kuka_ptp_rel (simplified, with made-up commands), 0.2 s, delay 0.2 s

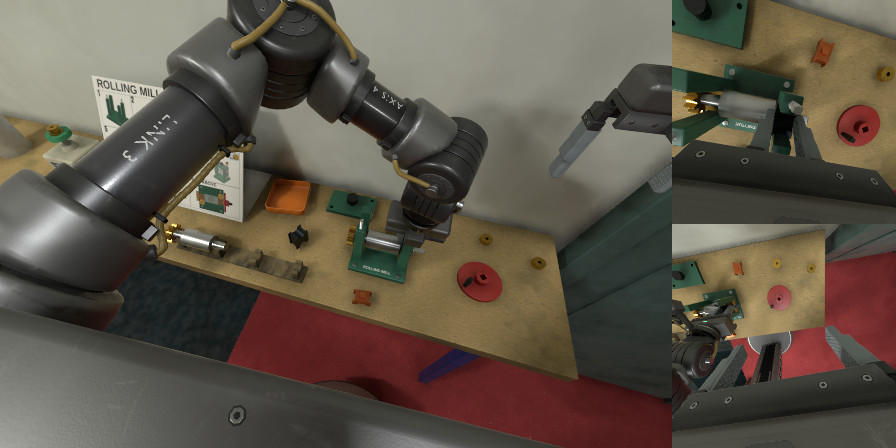R joints 139 36 -117 115 -78 37 163, 454 -270 1227, 0 0 -100, 0 -100 0, 110. L joints 104 -14 -117 94 -61 -3 13, 484 -69 964, 26 -3 -97, -8 -100 1, 27. Torso joints 797. Base. Head 12 54. Camera 122 15 1484, 57 13 -81, 21 -98 0

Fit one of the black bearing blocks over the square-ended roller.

L: PTP_REL {A1 -0.13, A2 0.01, A3 -0.07, A4 -0.15, A5 0.09, A6 -0.01, A7 -0.14}
L: GRIP(41.9)
